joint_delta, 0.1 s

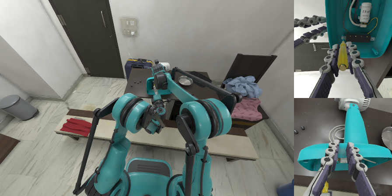R joints -17 30 112 -20 48 -154, 769 -22 213, 72 -4 -70, -4 -100 2, 17. L joints -31 38 158 -81 41 7, 662 -6 158, 98 17 -11, -6 -26 -96, 14. Torso joints 13. Camera 51 7 766, 64 6 -77, 9 -100 0

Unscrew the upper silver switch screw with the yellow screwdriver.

R501502501505503499501 L501505503500499223486
